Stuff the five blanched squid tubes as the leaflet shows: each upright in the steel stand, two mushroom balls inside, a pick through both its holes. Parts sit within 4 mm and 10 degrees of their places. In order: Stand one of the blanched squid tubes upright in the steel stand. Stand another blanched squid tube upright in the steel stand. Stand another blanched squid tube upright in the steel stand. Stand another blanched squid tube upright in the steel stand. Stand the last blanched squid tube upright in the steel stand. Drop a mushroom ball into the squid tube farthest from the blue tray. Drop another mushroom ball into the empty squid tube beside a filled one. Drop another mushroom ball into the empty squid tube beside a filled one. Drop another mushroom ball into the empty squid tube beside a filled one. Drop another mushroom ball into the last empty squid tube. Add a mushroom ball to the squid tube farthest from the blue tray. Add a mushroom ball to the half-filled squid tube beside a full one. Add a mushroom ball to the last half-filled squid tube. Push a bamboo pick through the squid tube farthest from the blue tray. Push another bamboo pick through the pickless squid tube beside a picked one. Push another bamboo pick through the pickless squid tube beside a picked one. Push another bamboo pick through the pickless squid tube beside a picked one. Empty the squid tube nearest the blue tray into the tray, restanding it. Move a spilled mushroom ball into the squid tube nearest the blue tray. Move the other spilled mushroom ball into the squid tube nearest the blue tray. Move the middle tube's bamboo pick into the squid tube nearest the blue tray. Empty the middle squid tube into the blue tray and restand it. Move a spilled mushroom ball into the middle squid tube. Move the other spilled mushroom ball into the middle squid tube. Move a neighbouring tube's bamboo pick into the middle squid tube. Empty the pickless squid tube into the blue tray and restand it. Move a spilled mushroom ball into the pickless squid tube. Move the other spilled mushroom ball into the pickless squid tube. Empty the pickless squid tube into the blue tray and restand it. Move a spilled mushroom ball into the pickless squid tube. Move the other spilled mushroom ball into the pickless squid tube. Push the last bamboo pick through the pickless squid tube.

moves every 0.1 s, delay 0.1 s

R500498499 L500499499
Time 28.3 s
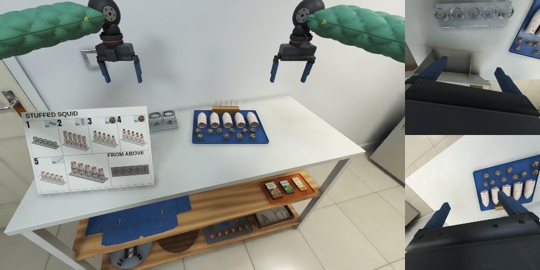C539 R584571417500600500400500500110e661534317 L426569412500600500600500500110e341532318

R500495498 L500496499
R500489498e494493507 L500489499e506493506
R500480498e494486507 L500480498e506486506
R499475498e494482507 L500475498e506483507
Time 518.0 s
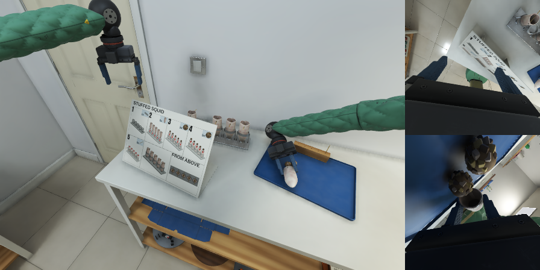C539 R593651368508532406583446488044e644554335 L426571412500600500600500500110e341532318

R501485498e494495504 Le506502506
R499471499e497487502
R493458505e491476505 Le506504507
R486454510502500499500e480467512
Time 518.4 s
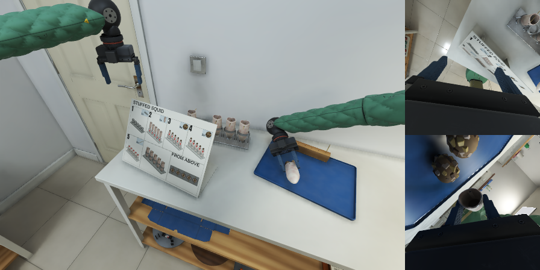C539 R593645367508532406583446488044e645549334 L426571412500600500600500500110e341531317

R475461518507498499500e474470515
R467471525513497499500e473478516
R467484526517496499500e475486515
R472489523518496500500e479485511
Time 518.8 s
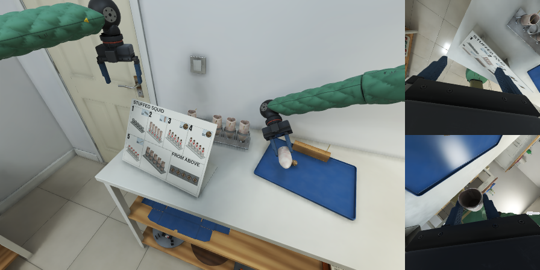C539 R582629376511544411583446484044e639535338 L426570412500600500600500500110e342532318

R474490522519496500500
R474490522520496500500
R474490522520496499500e481486508
R474489524520496499500e479486509
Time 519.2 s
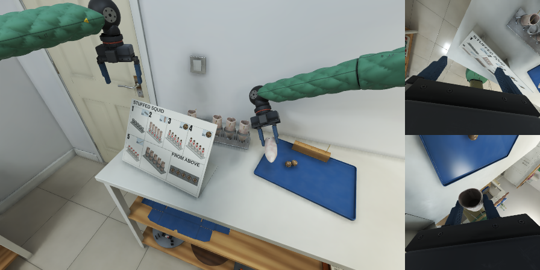C539 R570625386516567427584452474044e633527339 L426570412500600500600500500110e341532318

R473489524519495499500e481492509
R474489523519495500500e490504507
R474489523519496500500
R475489524520496500500
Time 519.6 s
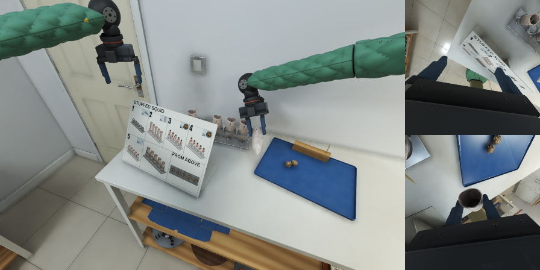C539 R559621397521584450585459467044e629521341 L426570412500600500600500500110e342532318

R474488524520496499500
R473488524520496499500
R474487524519496500500e478489508
R474487524519495500500
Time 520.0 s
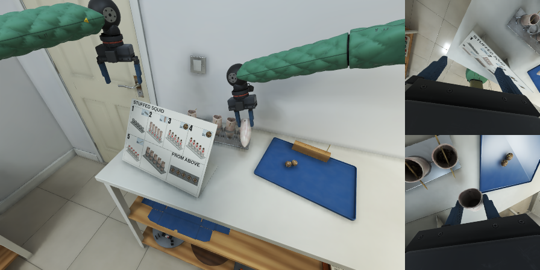C539 R547617408525594477587468462044e624517342 L426570412500600500600500500110e342532318

R474487524520495499500
R474486524520496499500
R474486524519496500500e475491508
R474486524519496500500
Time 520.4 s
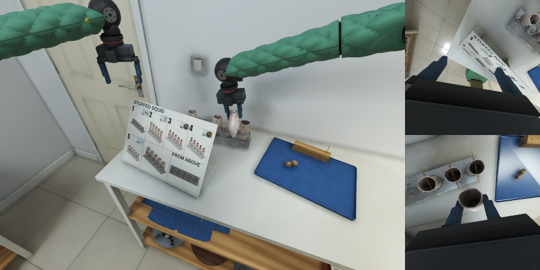C539 R537612417526596503589477460044e616510343 L426570412500600500600500500110e342532318

R473485525520495499500
R473485524520495499500
R474485524520496499500
R473483524520496500500
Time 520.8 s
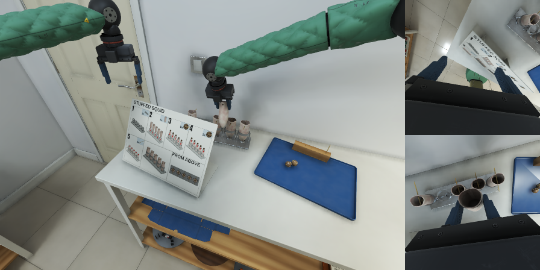C539 R526607428526592530591487461044e608504345 L426570412500600500600500500110e342532318

R472483525520496500500e478510512
R471484525519496499500e478517514
R468492527515497499500e469519517
R466502527510497500500e461520519
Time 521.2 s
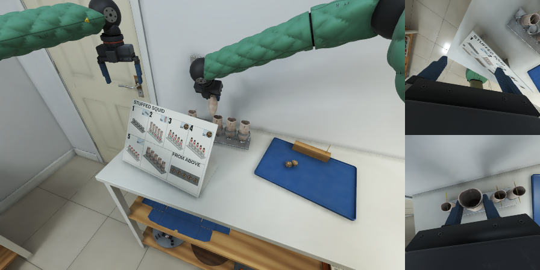C539 R513601439524579556593497464044e600504348 L426570412500600500600500500110e342531318

R477518518505499500500
R492530507
R501526500501500500500
R503515498
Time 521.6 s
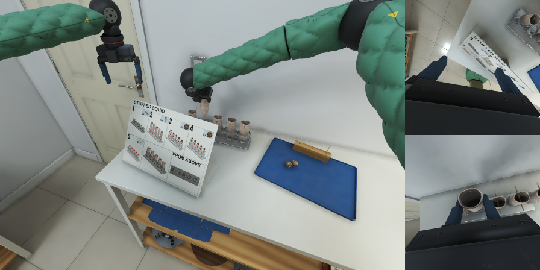C539 R504609447524573564594500466044e590511353 L427571412500600500600500500110e343531318

R502508497
R502508498
R501508499
R500508499
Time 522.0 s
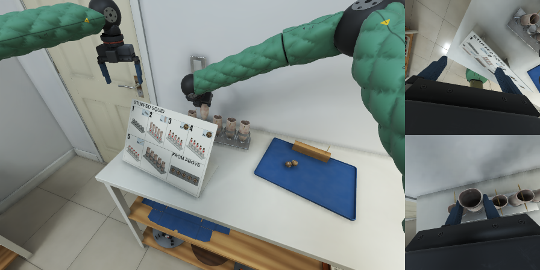C539 R503614447523573564594500466044e589515354 L427570412500600500600500500110e342531318

R501506499e490510505
R502504499
R501501498
R501501498
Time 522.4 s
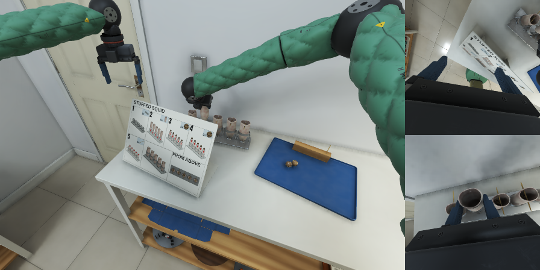C539 R504616447523573564594500466044e588515354 L427570412500600500600500500110e343531318

hold
hold
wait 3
R502498498
R503498498
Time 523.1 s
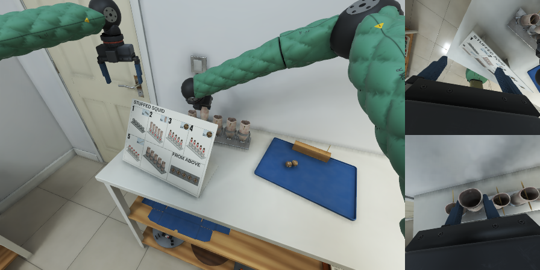C539 R503617447523573564594500466044e588516355 L427570412500600500600500500110e343531318

hold
hold
hold
hold
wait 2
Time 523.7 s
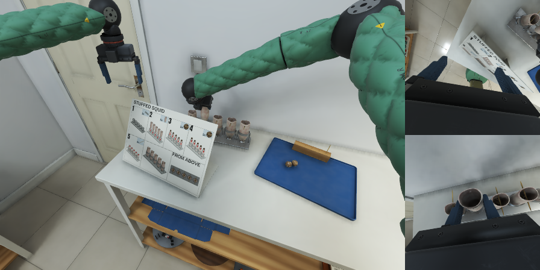C539 R504617447523573564594500466044e589516355 L427570412500600500600500500110e342531318

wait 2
R501501499
R501505498
R501509498
R501510499
R501512499
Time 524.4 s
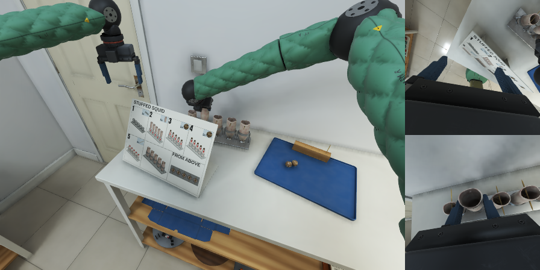C539 R504620447523573564594500466044e588518355 L427570412500600500600500500110e342531318

R501513498
R501514498
R501512499e496524507
R501510499e501527506
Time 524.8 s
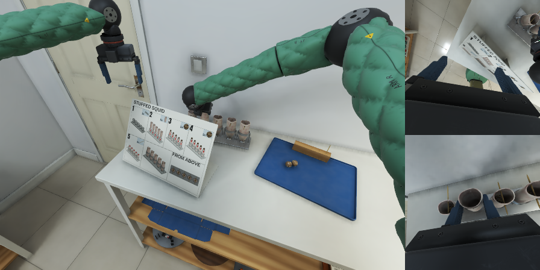C539 R504626447523573564594500466044e588521356 L427570412500600500600500500110e343531318

R502509498e501527506
R501507499
R501505499
hold
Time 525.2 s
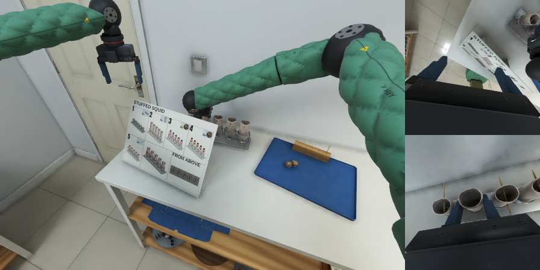C539 R504630447523573564594500466044e590528358 L427570412500600500600500500110e342531318

R501499498
hold
hold
R501502499
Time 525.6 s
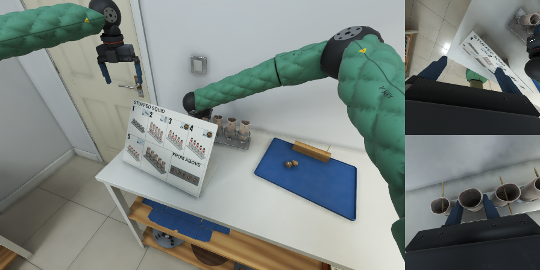C539 R504631446523573564594500466044e590529358 L427571412500600500600500500110e342531318

R501506499
R501508499
R501506499
R501503499
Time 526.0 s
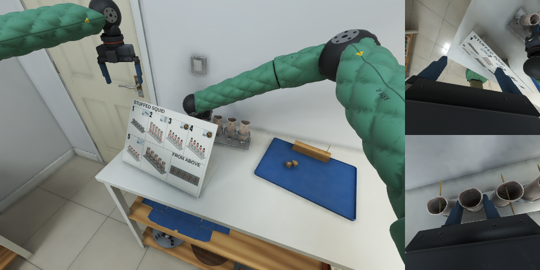C539 R504634447523573564594500466044e589531358 L427571412500600500600500500110e342531318

R501501498
hold
R501499499500500500513
hold
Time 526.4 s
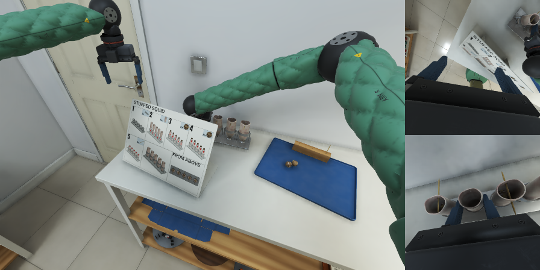C539 R504635447523573564594500466044e589532358 L427571412500600500600500500110e342531318

hold
hold
R501496498
R500485497
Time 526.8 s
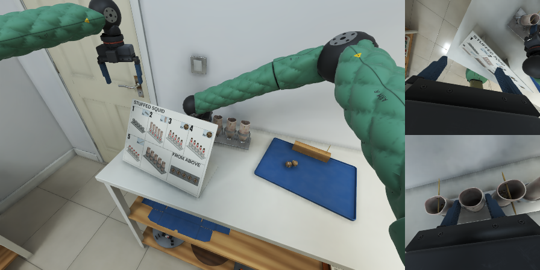C539 R504635447523573564594500466057e589532358 L427571412500600500600500500110e342531318

R500471496
R503458493e504482495
R509452490e508478493
R525465482500505501500e518483491
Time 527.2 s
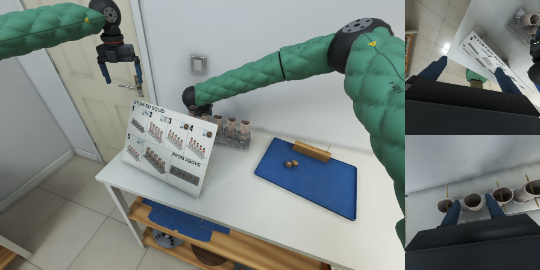C539 R504625445523573564594500466057e591525356 L427571412500600500600500500110e342531317

R542480474500509501497e527490490
R552491470499514501500e530496490
R554495469499518501500e526499491
R554499469498521501500e525502491
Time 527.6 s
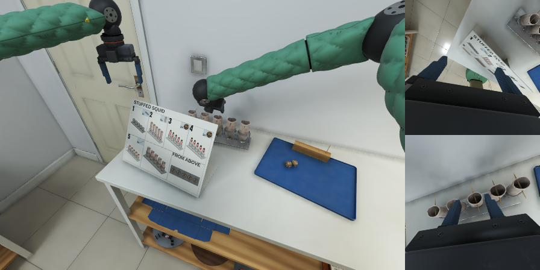C539 R518615436529574561590501456054e604517351 L427570412500600500600500500110e343531318

R553503468498521501497e524505492
R553505468499520500500e524507492
R554508467499521499500e523509492
R553513468499521499500e521512493
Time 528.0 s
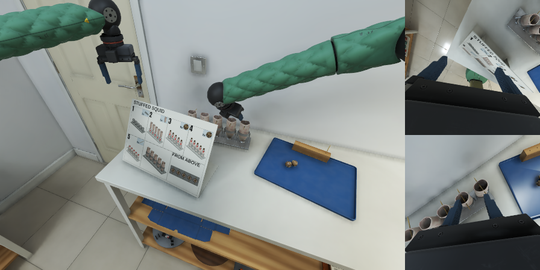C539 R543616422546575548571501429051e617516345 L426571412500600500600500500110e342531318

R552516468500521498500e520513494
R551518469500520497500e518515495
R550521468500520497496e518518495
R548523470500520497500e516520496
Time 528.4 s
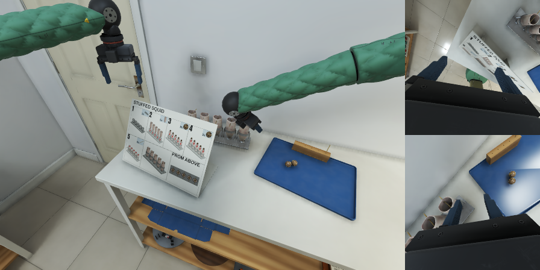C539 R564623409560574532548500412051e628519340 L426570412500600500600500500110e342531318

R548525470501521496495e515522497
R545527471501520495500e511522499
R546530470501520494500e511524499
R544530472501518494500e510525499
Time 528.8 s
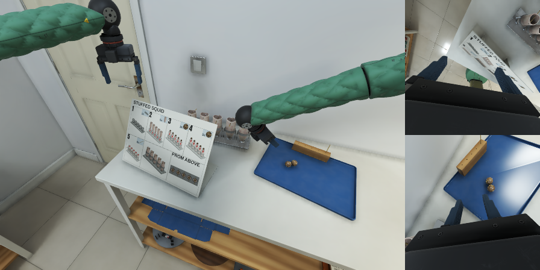C539 R583634397570570514520499402046e636526337 L426570412500600500600500500110e342532318

R541530474501515494500e511525498
R534527478501510496500e509521498
R524520484500505498497
R513510490500502499497
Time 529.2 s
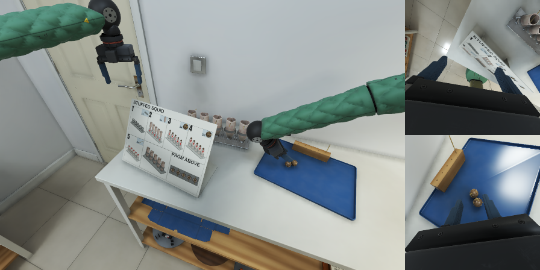C539 R598647387576564501501500400046e643534334 L426570412500600500600500500110e341532318

R504503496500501500497
R500499499
hold
hold
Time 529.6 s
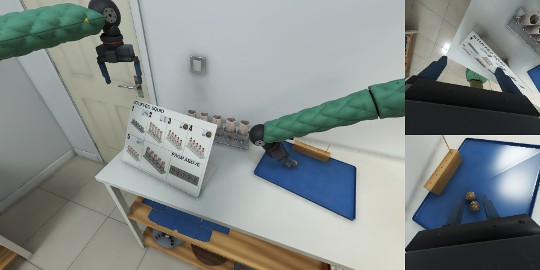C539 R600649386577564500500500400043e644536333 L426570412500600500600500500110e341532318

hold
hold
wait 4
R501506499500500498497
R501513499500500497496
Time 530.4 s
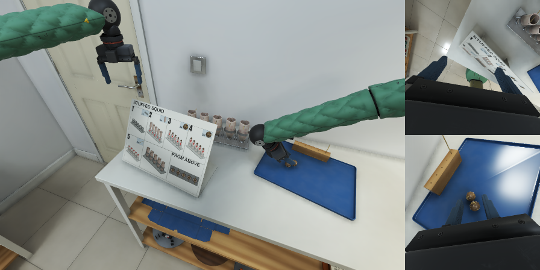C539 R600649386577564500500500400043e644536333 L426570412500600500600500500110e342532318

R500516499
R500513499501500499497
R500511498
R500509499
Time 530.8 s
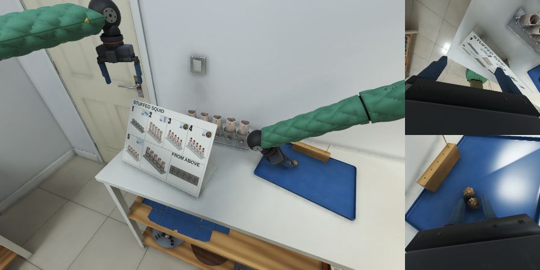C539 R601655386579562500500500400036e642540336 L426571412500600500600500500110e342532318

R500505499
hold
hold
R501499499500500500497
R501499499500500500496
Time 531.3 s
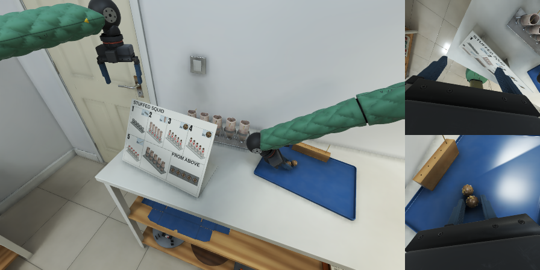C539 R600657386579562500500500400036e641541337 L426570412500600500600500500110e342532318

hold
R500499499500500500497
hold
R501499499500500500497
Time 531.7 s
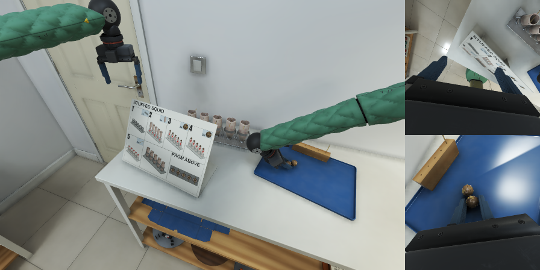C539 R600658386579562500500500400029e641542337 L426570412500600500600500500110e342532318

hold
R501499499500500500497
hold
hold
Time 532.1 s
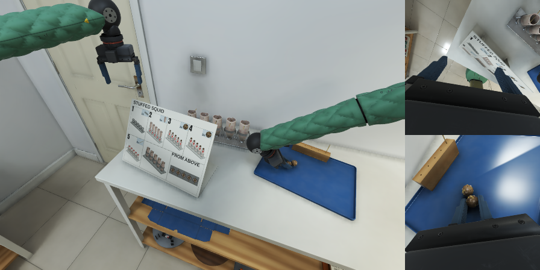C539 R600658386579562500500500400025e641542337 L426570412500600500600500500110e342532318

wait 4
R500499499
hold
hold
hold
R500495499
R500491499500500501500e495497503
R500489499500500503500
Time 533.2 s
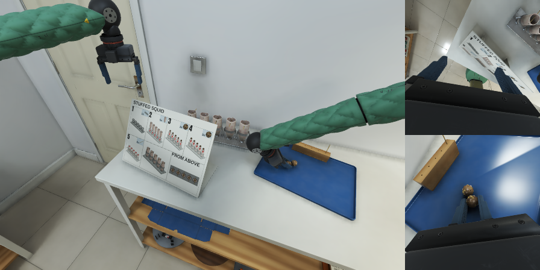C539 R600657386579562500500500400025e641541337 L426570412500600500600500500110e342532318

R499490498500500506500
R498494498500500509500e516509489
R498497498500500512500e524518483
R499500498500500515500
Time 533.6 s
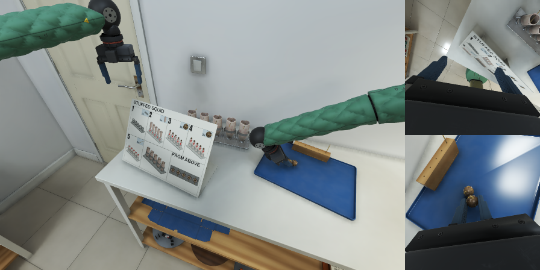C539 R600654386574568500500500400025e646540333 L426570412500600500600500500110e342532318

R498499499500500517500
R496499498500500517500e524516479
R495499498500500517500e525523477
R496500498500500518500e524519476
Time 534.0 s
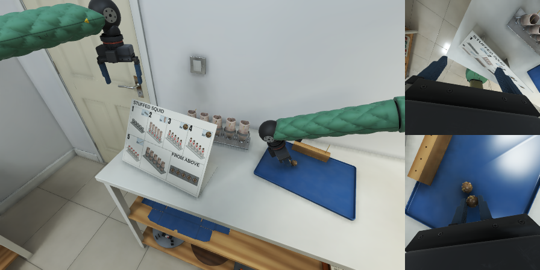C539 R598654385556583500500500400025e658545323 L426570412500600500600500500110e341532318

R496500499501500518500e518512480
R496498499501500518500
R496499497500500518500
R496499497500500518500
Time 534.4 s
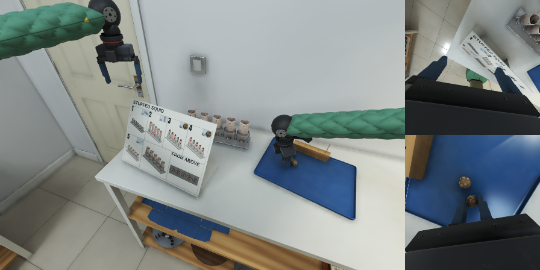C539 R596654385530595500500500400025e668550311 L426570412500600500600500500110e341532318

R495499498500500517500
R495499499500500517500
R495499499500500518500
R496499498500500518500
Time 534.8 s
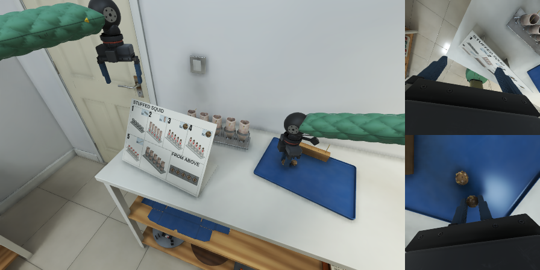C539 R594654385505600500500500400025e675553302 L426570412500600500600500500110e341532318

R495498498500500518500e508508487
R495499498500500518500e507508488
R495497498500500518500e506508489
R495498498500500518500
